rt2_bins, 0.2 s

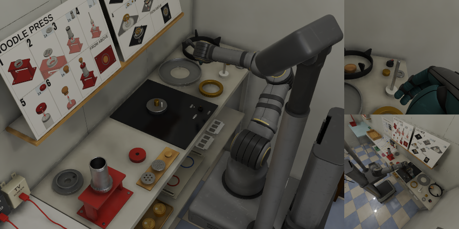R 426 -429 191, 46 -22 -86, -42 -91 1, 27, tips 13 19 104, 18 59 106, 4 59 105. Base. Camera -143 841 1186, 36 -63 -69, -87 -50 0

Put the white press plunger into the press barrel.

0 128 128 128 128 128 128 169 128 128 128 128 128 128 128 128 128 118 91 127
